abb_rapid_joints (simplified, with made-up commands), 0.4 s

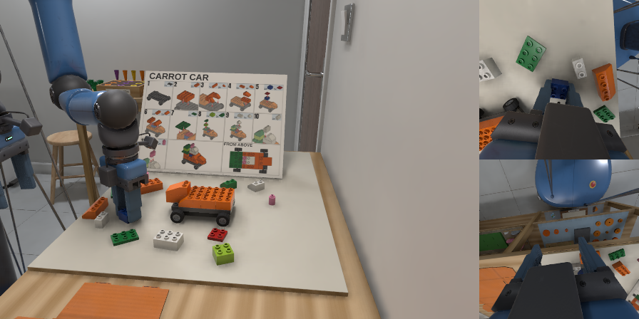R joints -42 -35 140 -3 -101 -147, 199 -122 95, 8 1 -100, -15 99 0, 74. L joints -39 6 94 0 -100 -76, 385 -34 26, 0 0 -100, -90 43 0, 31. Torso joints 704. Base. Camera 743 -614 396, -18 92 -36, 98 20 1
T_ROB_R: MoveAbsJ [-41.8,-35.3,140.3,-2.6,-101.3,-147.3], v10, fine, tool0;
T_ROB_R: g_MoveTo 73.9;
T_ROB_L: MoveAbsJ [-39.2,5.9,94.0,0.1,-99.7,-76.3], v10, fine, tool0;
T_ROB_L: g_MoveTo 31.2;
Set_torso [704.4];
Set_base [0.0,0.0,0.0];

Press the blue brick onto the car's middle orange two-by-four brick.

T_ROB_R: MoveAbsJ [-42.0,-31.7,138.8,-2.6,-103.4,-147.3], v50, fine, tool0;
T_ROB_L: MoveAbsJ [-37.5,11.4,96.3,0.1,-107.5,-73.7], v200, fine, tool0;
T_ROB_L: g_MoveTo 0.0;
